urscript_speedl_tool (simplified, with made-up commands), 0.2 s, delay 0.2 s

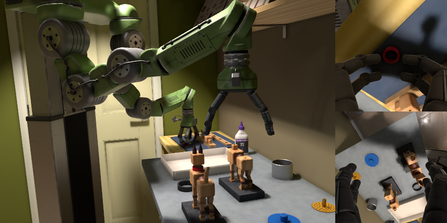R 162 164 731, 0 100 0, -97 0 22, 126, tips 18 -74 147, 18 74 147, -18 74 147, -18 -74 147. L 90 417 1554, 0 100 0, 50 0 86, 35, tips 18 26 130, 18 -25 129, -18 -25 129, -18 25 129. Base. Camera 436, -1 16 99, 100 5 0

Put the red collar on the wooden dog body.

right: speedl(in_tool([0.000, 0.000, 0.000, 0.00, 0.00, 0.00]), a=5)
right: rq_move(0)
right: set_thumb([0.000, 0.000, 0.000])
right: set_index([0.000, 0.000, 0.000])
right: set_middle([0.000, 0.000, 0.000])
right: set_ring([0.000, 0.000, 0.000])
left: speedl(in_tool([0.000, 0.000, 0.007, 0.00, 0.00, 0.00]), a=5)
left: rq_move(179)
left: set_thumb([0.000, 0.000, 0.000])
left: set_index([0.000, 0.000, 0.000])
left: set_middle([0.000, 0.000, 0.000])
left: set_ring([0.000, 0.000, 0.000])
set_base([0.000, 0.000, 0.00])
